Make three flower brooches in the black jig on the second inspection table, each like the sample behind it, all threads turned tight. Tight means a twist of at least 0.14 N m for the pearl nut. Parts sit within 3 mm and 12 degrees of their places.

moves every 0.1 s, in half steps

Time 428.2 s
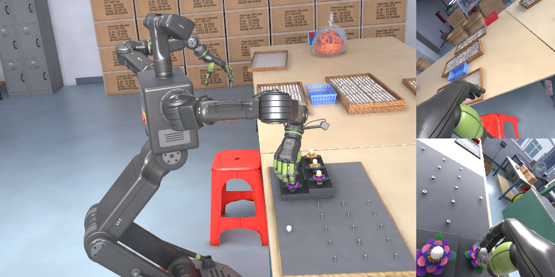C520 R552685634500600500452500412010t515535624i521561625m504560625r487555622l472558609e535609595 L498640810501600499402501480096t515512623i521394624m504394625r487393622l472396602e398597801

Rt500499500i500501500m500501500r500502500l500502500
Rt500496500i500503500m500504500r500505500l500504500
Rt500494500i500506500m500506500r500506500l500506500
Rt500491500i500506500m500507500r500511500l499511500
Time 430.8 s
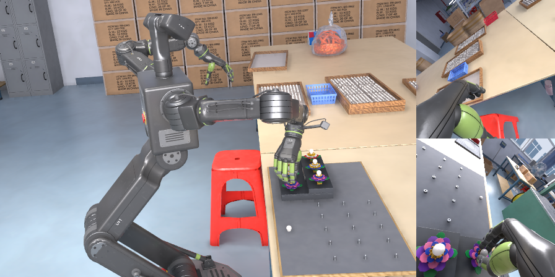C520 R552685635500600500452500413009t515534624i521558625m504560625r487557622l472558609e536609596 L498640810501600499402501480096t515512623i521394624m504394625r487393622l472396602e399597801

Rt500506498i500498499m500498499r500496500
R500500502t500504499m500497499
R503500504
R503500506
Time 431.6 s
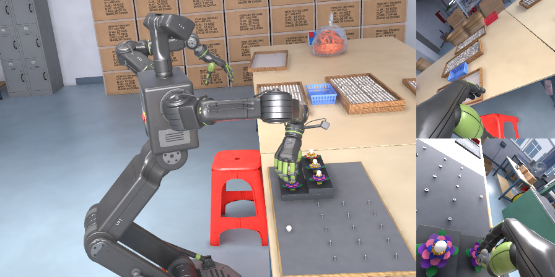C520 R552685636500600500452500413009t515534624i521557625m504560625r487554622l473556609e536609597 L498640810501600499402501480096t515512623i521394624m504394625r487393622l472396602e399597801

Rt500497500i500504500m500503500r500504500l500504500
Rt500495500i500506500m500505500r500506500l500506500
Rt500494500i500507501m500506500r500509499l499511500
Rr500508499l500508500
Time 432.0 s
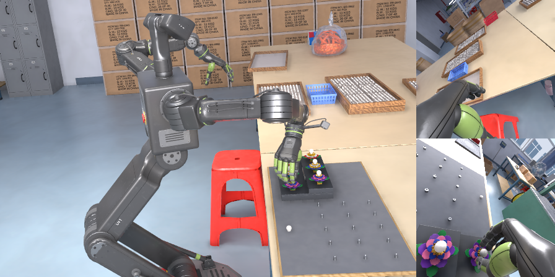C520 R552685636500600500452500413021t515529624i521564625m504565625r487561621l472565609e536609597 L498640810501600499402501480096t515512623i521394624m504394625r487393622l472396602e399597801

Rr500507500l500506500
Ri500501500l500503500
Ri500501500
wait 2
R496500501
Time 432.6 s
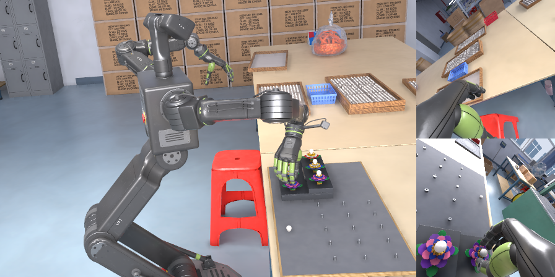C520 R552685636500600500452500413024t515527624i521566625m504567625r487567622l472569609e536609597 L498640810501600499402501480096t515512623i521394624m504394625r487393622l472396602e399597801

R494500501t500504500i500495500m500495500r500495500l500495500
hold
Rt500504500i500495500m500495500r500495500l500495500
Rt500503500i500495500m500495500r500495500l500495500
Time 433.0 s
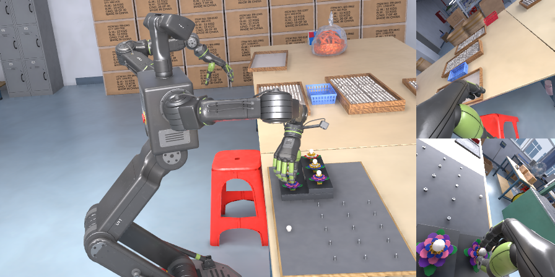C520 R552685636500600500452500412016t515531624i521561625m504562625r487562622l472564609e536609597 L498640810501600499402501480096t515512623i521394624m504394625r487393622l472396602e399597801

Rt500503500i500495500m500495500r500495500l500495500
Rt500503500m500495500r500494500l500495500
Rt500499501i499500500m500495500r500494500l500495500
Rt500499500m500495500r500494500l500495500
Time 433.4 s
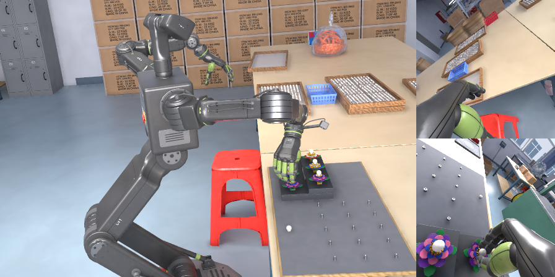C520 R552685636500600500452500413010t515532625i521559626m504556626r487555622l472558609e536609597 L498640810501600499402501480096t515512623i521394624m504394625r487393622l472396602e399597801

Rm500494500l501495500
Rt501512496i500492497m501498498
Rt501520494i500488496m501497497
Rt501517495i500490497r500499500l500499500
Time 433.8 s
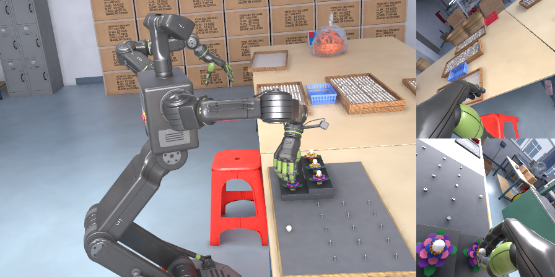C520 R552685636500600500452500413007t516534624i521559626m504554625r487551622l473553609e536609597 L498640810501600499402501480096t515512623i521394624m504394625r487393622l472396602e399597801

R500498500500494500500t501518494i499488496m500495497
R500498500500458500500t502519493i498485495m500493497
R500500498500426500500i498484494
R498498498500444500500i499482493r500499500l500499500
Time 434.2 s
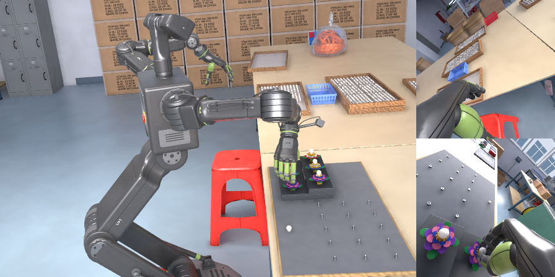C520 R552685636500600500479500402004t516536624i520560626m504551624r487550622l473553609e536608597 L498640810501600499402501480096t515512623i521394624m504394625r487393622l472396602e399597801

Rt501519493m501498499
hold
hold
hold
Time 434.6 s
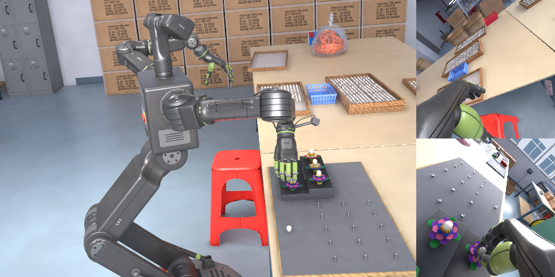C520 R551685636500600500487500401003t518537624i522560626m504551624r487550622l473552609e536608596 L498640810501600499402501480096t515512623i521394624m504394625r487393622l472396602e399597801

R500500498502476500500e498492500
R500500498502452500500t499518493i498481493m500499500
R500498498500444500500
R500500498500448500500t497517493m500501501
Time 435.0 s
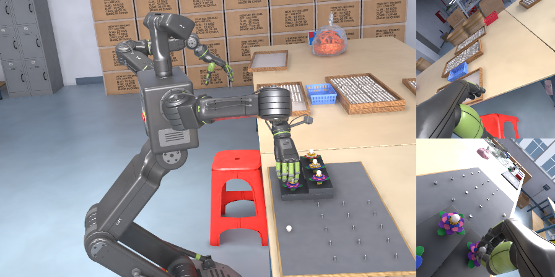C520 R551685636500600500516500401001t519538624i524560627m504549623r487549622l473552609e535606595 L498640810501600499402501480096t515512623i521394624m504394625r487393622l472396602e399596801

R500500498500468500500t496518492i496480492
Rt496521490i496478490
Rt495524489i497475489m500502501
Rt495525489i499474489
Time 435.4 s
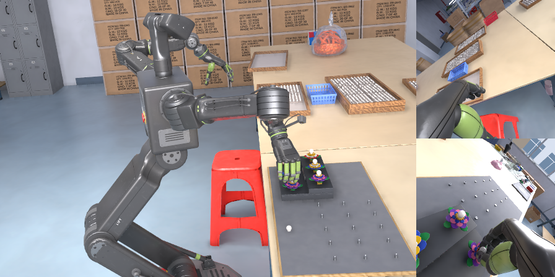C520 R551685636500600500529500404000t520539623i520561627m504547622r487549622l473552609e534606593 L498640810501600499402501480096t515512623i521394624m504394625r487393622l472396602e398596801

R500500500502496500500
R502500500502478500500i499474488m500504502
R502500498500456500500
R500500498500446500500t494523489i497473488m500504503
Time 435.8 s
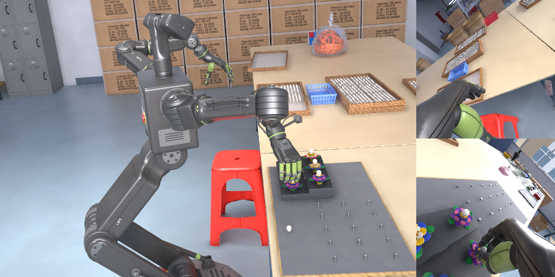C520 R551685636500600500545500411000t521541623i524560626m504548622r487549622l473552609e532605591 L498640810501600499402501480096t515512623i521394624m504394625r487393622l472396602e398596801

R502500500502448500500
R502500500502468500500
hold
R504502499500498498500t498521489i495481492m500499499
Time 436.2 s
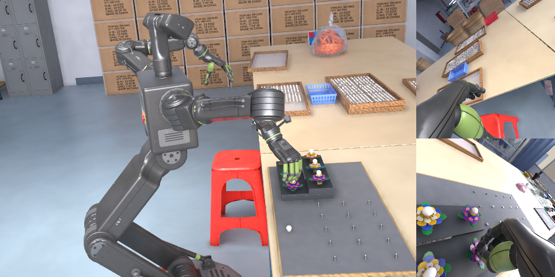C520 R551684636500600500565500424000t521545622i525556626m504548623r487549622l473552609e530604587 L498639810501600499402501480096t515512623i521394624m504394625r487393622l472396602e398596801

Rt498521489i495481492m501496498r500498500l500498500
hold
hold
R499502496500520502500t502512493i494487494m500498500l500499500e508496513
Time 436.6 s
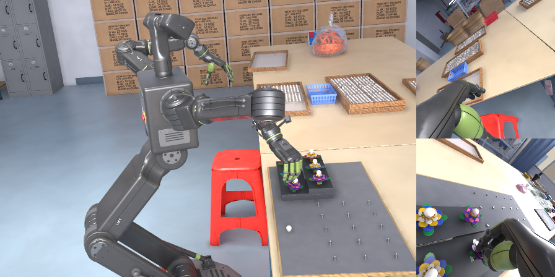C520 R552685637501600500566499425000t517553618i526550624m505546621r487548622l472550609e530605587 L498640810501600499402501480096t515512623i521394624m504394625r487393622l472396602e398596801

R497502496500536502500t501507497i494493497m500501501r500502500l499502500
R498502498500528500500t500492503i495502500m500508502r500511501l499507500
Rt499478506i497512502m500513503r499516501l499514500
Rt500475506i499512501m500519504r500517501l500516500
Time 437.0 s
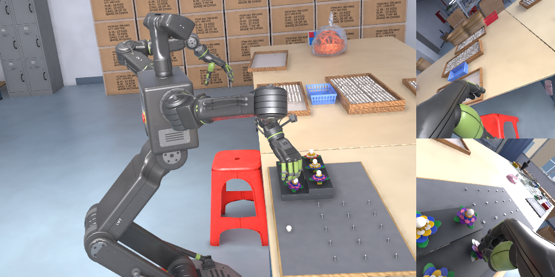C520 R552684637501600500552499415000t515552618i523554625m504548621r487557623l471557609e532604590 L498640810501600499402501480096t515512623i521394624m504394625r487393622l472396602e398597801

Ri500511501m500520504r501510499l501511500
Rt499481504i500511501m500519504l501507500
Rt498482504i499510501m500518504r500501499
Rt498479504i499511501m500518504
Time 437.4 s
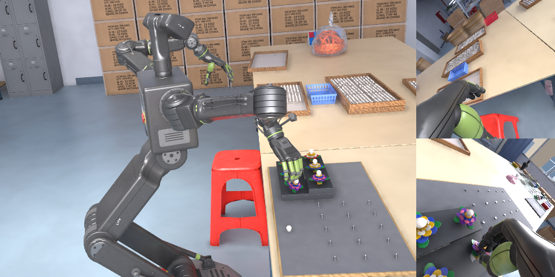C520 R551684637501600500552499415004t517541621i523560624m504561622r488567622l472569609e532604590 L498640810501600499402501480096t515512623i521394624m504394625r487393622l472396602e398597801

R499510492t497476505i498511502m500517504
Rt497473505i498512502m500517504
Rt497470505i497513502m501517504
R499506496t499482501i496518501m501520503r500506500l500506500
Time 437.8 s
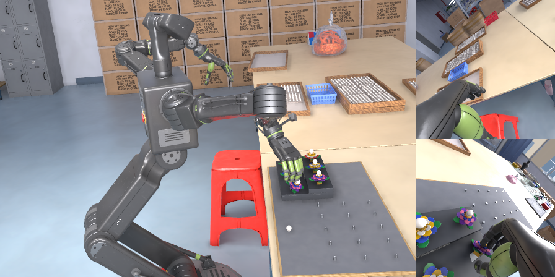C520 R552683637501600500552499415034t514518625i521566625m504569624r487567622l472569609e532604590 L498640810501600499402501480096t515512623i521394624m504394625r487393622l472396602e398597801

R500498500501502504500t501500500i497518501m501518503
R502496500t501507499i498516500m501515502
Ri498509500m501507502
Ri498502500m500502501
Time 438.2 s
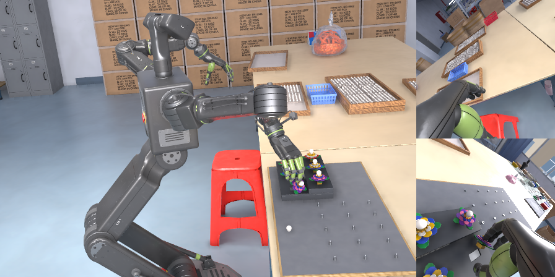C520 R552682637500600500552500414049t515520624i519582625m504585626r487574622l472575609e532603591 L498640810501600499402501480096t515512623i521394624m504394625r487393622l472396602e399597801

Ri499499500m500499501
Ri500497500m500496500
Ri501495500m500494500
Ri501493500m500492500
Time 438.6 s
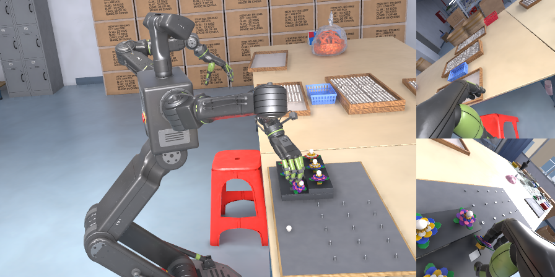C520 R552682637500600499552499414045t515521624i518580625m504582626r487573622l472575609e532603591 L498640810501600499402501480096t515512623i521394624m504394625r487393622l472396602e399597801

Ri501493500m500492500
Ri502495500m500492499
Ri502497500
Rm500497500
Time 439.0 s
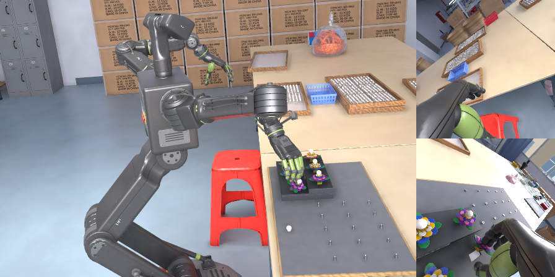C520 R552682638500600500552500414037t515521624i520572625m504573625r487573622l472575609e532603591 L498640810501600499402501480096t515512623i521394624m504394625r487393622l472396602e398597801

Ri501500500m500498500
hold
hold
R500484498t500504500i500496500r500495500l500495500
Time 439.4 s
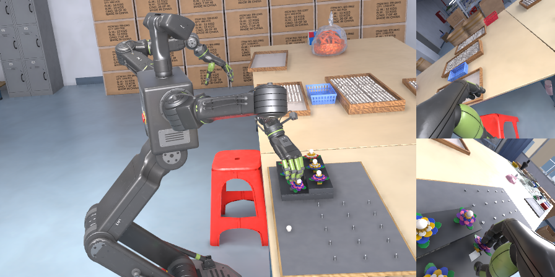C520 R552682638500600500552500414036t515521624i521572625m504571625r487573622l472575609e532603591 L498640810501600499402501480096t515512623i521394624m504394625r487393622l472396602e398597801

R500470498502502502500
R503474495500516502500t500504500i500496500m500501500
R505490491499530504500t500501500i499500500m500499500
R506498489497534507500t500505499i500498500m500497500
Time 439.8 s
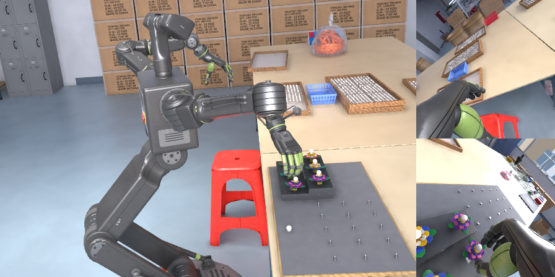C520 R552678637498600500541501409030t515525624i521568625m504571625r487568622l472570609e531602591 L498640810501600499402501480096t515512623i521394624m504394625r487393622l472396602e398597801

R506500489497536507500t500501500i500499500m500499500
R506500489497536507500t500505499i500497499m500499499
R506500489499536508500t500500501i500499500m500499500
R506498489499534508500t500504500i500498500m500498500
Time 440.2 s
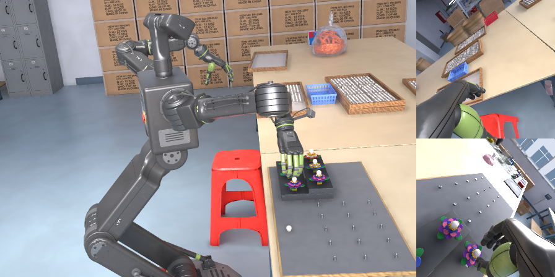C520 R553678635492600499515500401024t515528624i521566625m504569625r487568622l472570609e533603593 L498640810501600499402501480096t515512623i521394624m504394625r487393622l472396602e398597801

R506498489499534506500t500498501i500502501e503500506
R504500489499536506500e503500506
R504500489501536506500
R506498489501534506500
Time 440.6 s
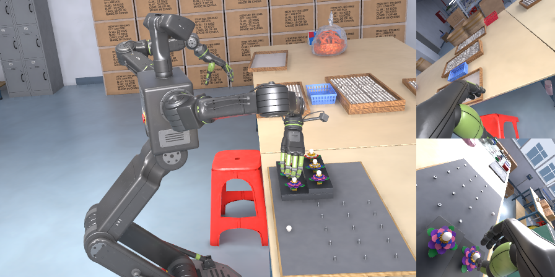C520 R554678633488599502488500401025t515527625i521567626m504567625r487568622l472570609e534604594 L498640810501600499402501480096t515512623i521394624m504394625r487393622l472396602e399597801

R506500487501534508500
R506500487503534508500
R504500487503536506500
R504498487503536506500
